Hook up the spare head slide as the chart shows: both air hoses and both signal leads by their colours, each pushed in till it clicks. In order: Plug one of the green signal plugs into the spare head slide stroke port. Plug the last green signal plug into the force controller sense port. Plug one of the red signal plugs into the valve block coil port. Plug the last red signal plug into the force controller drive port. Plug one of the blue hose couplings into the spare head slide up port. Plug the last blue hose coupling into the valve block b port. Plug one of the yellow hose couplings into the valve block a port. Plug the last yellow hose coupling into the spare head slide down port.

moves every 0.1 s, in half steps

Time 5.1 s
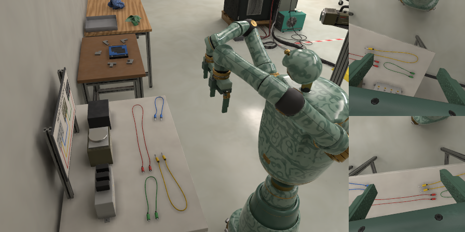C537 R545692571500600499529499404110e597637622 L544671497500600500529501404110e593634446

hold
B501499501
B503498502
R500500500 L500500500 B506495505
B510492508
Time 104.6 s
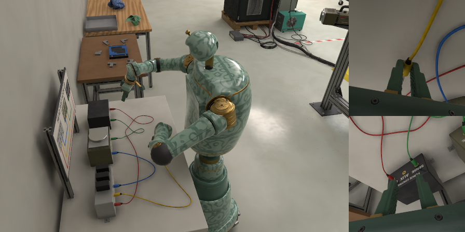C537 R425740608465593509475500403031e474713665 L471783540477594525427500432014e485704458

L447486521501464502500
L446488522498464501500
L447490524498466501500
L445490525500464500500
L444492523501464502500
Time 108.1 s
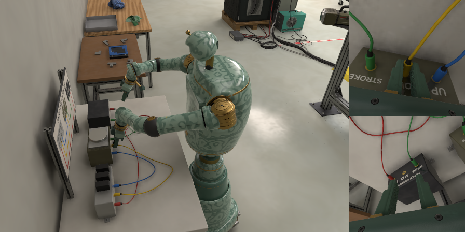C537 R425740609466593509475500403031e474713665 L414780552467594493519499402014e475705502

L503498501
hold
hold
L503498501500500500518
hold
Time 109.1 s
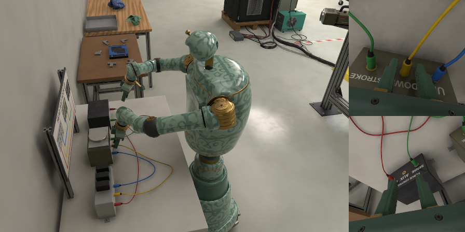C537 R425740608466593509475500403031e474713665 L415778552466594493519499402031e475704500

L546442506
L557432509
L559430510e494454475
L554436511
L549450510499500498500
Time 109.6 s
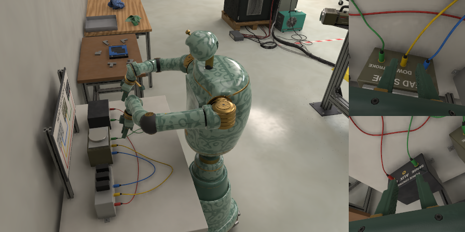C537 R425740608465593509475500403031e474713665 L429762555465594493519500402031e473692493

L542466507
L524482504
hold
L503500501
hold
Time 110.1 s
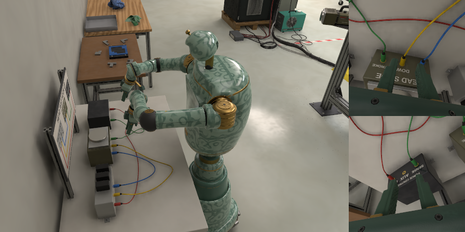C537 R425740608466593509475500403031e474713665 L434757556466594493519499402031e473688492

hold
hold
hold
hold
hold
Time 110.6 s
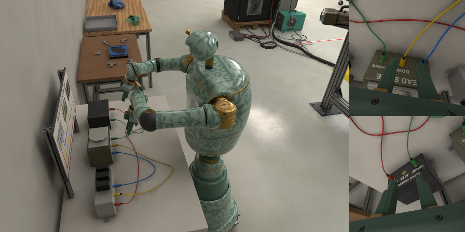C537 R425740608465593509475500403031e474713665 L434757556466594493519499402031e473688492

done
